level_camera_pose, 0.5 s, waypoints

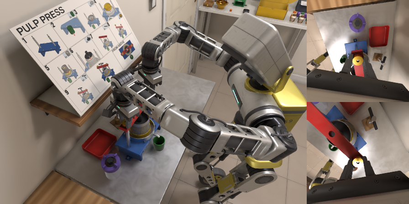R -25 652 719, -6 100 3, -57 -6 82, 29. L -113 653 543, -6 100 3, -67 -6 74, 29. Base. Camera 894, -1 71 71, 100 1 0
R494663430494600503443494582029 L472663386494600503433494574029 B500500500

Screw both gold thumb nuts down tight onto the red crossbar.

R494663429494600504506497600000 L472663386494600503493496600000
